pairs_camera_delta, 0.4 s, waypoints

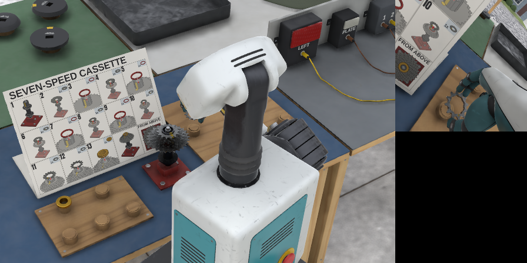R -11 -55 1936, -5 75 66, -61 -54 58, 48, tips 15 14 124, 24 78 125, 6 77 125, -10 41 60, -22 40 54. Base. Camera 1296, 3 -76 -65

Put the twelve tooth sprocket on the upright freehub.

position x=-16 y=-33 z=-86 rotation rx=-0.5 ry=+3.0 rz=+2.7 grip=-15 thumb thumb_x=+0 thumb_y=+5 thumb_z=+0 index index_x=+0 index_y=-3 index_z=+0 middle middle_x=+0 middle_y=-3 middle_z=-1 ring ring_x=+0 ring_y=+0 ring_z=+0 little little_x=+0 little_y=+0 little_z=+0 | base forward=+0 left=+0 turn_left=+0.0
